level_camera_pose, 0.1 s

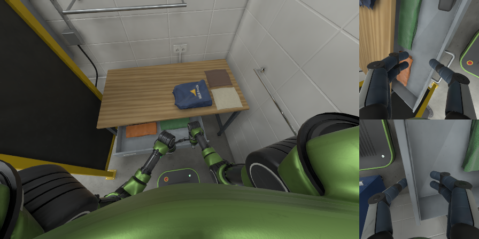R 102 982 309, -3 99 17, -14 -17 98, 44, tips 0 -31 145, 12 30 146, -12 30 147. L -69 855 279, -8 83 55, 27 55 -79, 42, tips 0 30 145, 12 -29 147, -12 -29 147. Base. Head -8 62. Camera 1749, 0 88 47, 100 0 0
R525746327497599517486483598044t500500500i500500500m500500500 L483714320492583555527555421042t500500500i500500500m500500500 B500500500 E500500

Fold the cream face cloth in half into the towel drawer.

R525745329497598517486483597039t500505500 Lm500501500
